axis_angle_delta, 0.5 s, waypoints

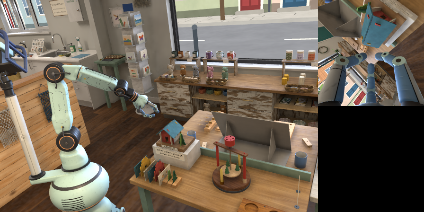R 66 -500 310, 11 -64 -76, 64 63 -43, 24, tips 0 -20 147, 17 10 146, -17 10 146. Base. Camera -1322 -519 987, 91 -1 -42, -7 -99 -14

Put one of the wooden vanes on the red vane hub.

position: -0.1 -0.1 -0.1; rotation: 0.27 0.63 -0.73 0.1; gripper: 2.4; thumb: 0.0 0.0 0.0; index: 0.0 0.0 0.0; middle: 0.0 0.0 0.0
base: 13.8 -7.6 -12.0
